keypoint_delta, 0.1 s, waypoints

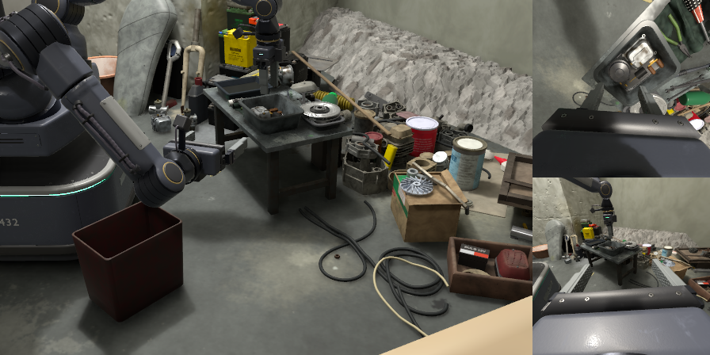R -106 504 1073, 37 7 93, 93 -4 -37, 110. L 6 551 1533, 2 100 -1, 39 0 92, 62. Camera 922, 0 48 88, 100 1 0

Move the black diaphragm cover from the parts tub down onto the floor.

R500500500499499500499499500 L509542493499501501490500505
